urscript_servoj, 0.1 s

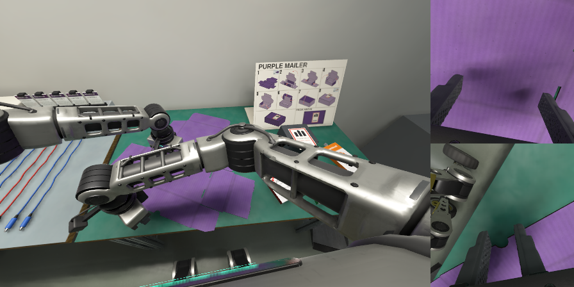R joints 64 -20 -97 76 67 -86 146, 264 186 50, -2 0 -100, 74 67 -1, 29. L joints 81 25 -107 85 84 -69 34, 463 105 42, -1 0 -100, 48 88 0, 90. Torso joints 432. Base. Head -9 50. Camera 116 -12 521, 64 -10 -77, -15 -99 0
servoj([1.1179, -0.3527, -1.6959, 1.3301, 1.1724, -1.5019, 2.5568]) # right
rq_move(189) # right
servoj([1.4167, 0.4409, -1.8686, 1.4863, 1.4605, -1.2074, 0.5910]) # left
rq_move(46) # left
set_torso([0.432])
set_base([0.000, 0.000, 0.0000])
set_head([-0.1552, 0.8711])

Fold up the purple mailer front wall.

servoj([1.0917, -0.3533, -1.7169, 1.3054, 1.1517, -1.4759, 2.5484]) # right
rq_move(255) # right
servoj([1.3716, 0.4259, -1.8785, 1.4496, 1.4303, -1.1731, 0.5846]) # left
set_base([0.000, 0.000, 0.0002])
